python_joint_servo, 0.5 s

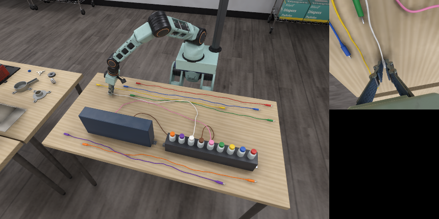R joints 22 55 -43 98 50 30 -2, 347 -499 24, 2 -31 -95, 100 5 0, 11. Torso joints 331. Base. Camera 1171 133 936, -63 -19 -75, -26 96 -3
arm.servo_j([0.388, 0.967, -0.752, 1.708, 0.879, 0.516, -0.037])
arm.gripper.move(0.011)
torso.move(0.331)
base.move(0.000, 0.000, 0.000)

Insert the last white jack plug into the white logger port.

arm.servo_j([0.440, 0.821, -0.700, 1.726, 0.788, 0.548, -0.285])
arm.gripper.move(0.000)
